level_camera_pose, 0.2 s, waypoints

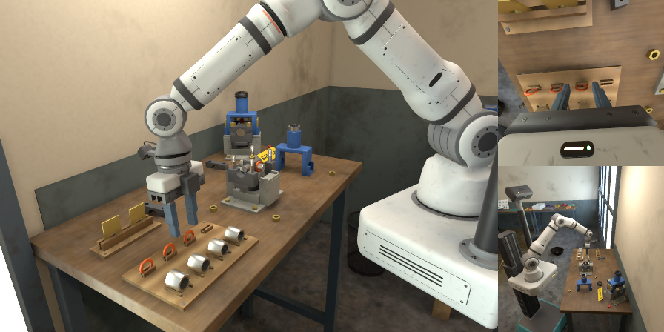R -139 358 612, 6 100 -4, 54 0 84, 43. Base. Camera 407, -1 36 93, 100 2 0
R465590403506600496554500584043 B500500500

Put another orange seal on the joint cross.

R465593403506600496554500584043
